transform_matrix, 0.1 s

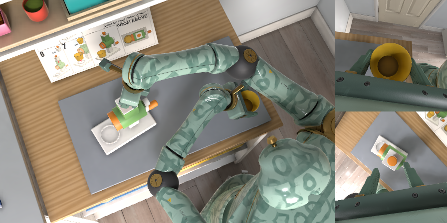R 584 26 1175, 22 11 -97, 44 -90 0, 54. L 305 -245 968, -41 -55 -73, -81 59 1, 76. Base. Camera 259 266 2292, 18 -23 -96, -79 -61 0
right matrix: 0.872 0.437 0.220 0.584 0.422 -0.900 0.112 0.026 0.246 -0.005 -0.969 1.175; gripper: 0.054
left matrix: -0.426 -0.805 -0.413 0.305 -0.589 0.593 -0.549 -0.245 0.687 0.009 -0.727 0.968; gripper: 0.076
base: 0.000 0.000 0.000

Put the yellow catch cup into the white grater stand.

right matrix: 0.875 0.428 0.228 0.586 0.412 -0.904 0.116 0.026 0.256 -0.008 -0.967 1.199
left matrix: -0.390 -0.832 -0.394 0.303 -0.607 0.554 -0.570 -0.207 0.693 0.017 -0.721 1.001; gripper: 0.074
